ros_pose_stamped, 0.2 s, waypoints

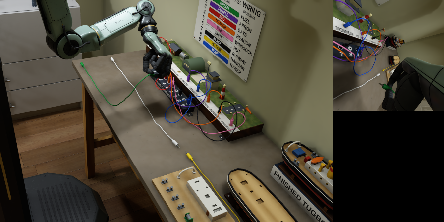R 455 -81 164, -46 -36 -81, 52 -85 8, 0, tips 22 43 127, 25 66 130, 8 54 76, -13 52 67. Base. Camera -91 -1141 916, 41 69 -60, 89 -44 10
pose: {position: {x: 0.4552, y: -0.0808, z: 0.1639}, orientation: {x: 0.919, y: 0.248, z: -0.282, w: 0.118}}
gripper: {position: 0.0000}
thumb: {thumb_x: 0.0216, thumb_y: 0.0434, thumb_z: 0.1272}
index: {index_x: 0.0247, index_y: 0.0665, index_z: 0.1301}
middle: {middle_x: 0.0080, middle_y: 0.0545, middle_z: 0.0756}
ring: {ring_x: -0.0134, ring_y: 0.0522, ring_z: 0.0674}
base: {forward: 0.0000, left: 0.0000, turn_left: 0.000}

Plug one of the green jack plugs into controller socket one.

pose: {position: {x: 0.4792, y: -0.0453, z: 0.1660}, orientation: {x: 0.862, y: 0.350, z: -0.321, w: 0.174}}
thumb: {thumb_x: 0.0244, thumb_y: 0.0585, thumb_z: 0.1199}
index: {index_x: 0.0282, index_y: 0.0515, index_z: 0.1202}
middle: {middle_x: 0.0080, middle_y: 0.0541, middle_z: 0.0759}
ring: {ring_x: -0.0134, ring_y: 0.0523, ring_z: 0.0674}
base: {forward: -0.0001, left: 0.0000, turn_left: 0.000}
